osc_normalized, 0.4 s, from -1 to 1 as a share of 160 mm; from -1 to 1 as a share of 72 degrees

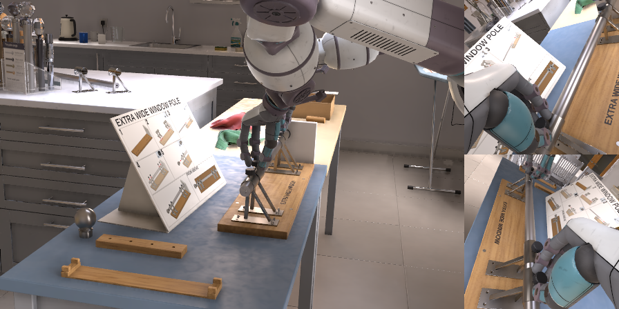R 717 -367 146, 0 5 -100, 17 98 5, 13, tips 19 40 152, 34 75 155, 8 73 154. L 624 65 146, 6 -2 -100, -87 48 -6, 14, tips 21 -40 153, 34 -74 154, 9 -76 154. Base. Camera 93 1379 533, 40 -88 -26, -91 -42 3

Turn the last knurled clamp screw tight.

[-0.004, 0.002, 0.001, 0.000, 0.002, -0.394, 1.00, 0.007, 0.005, -0.001, 0.000, 0.000, 0.000, 0.000, 0.000, 0.000, 0.000, 0.004, -0.004, 0.002, 0.000, -0.330, 1.00, 0.000, 0.000, 0.000, 0.000, 0.000, 0.000, 0.000, 0.000, 0.000, 0.000, 0.000, 0.000]
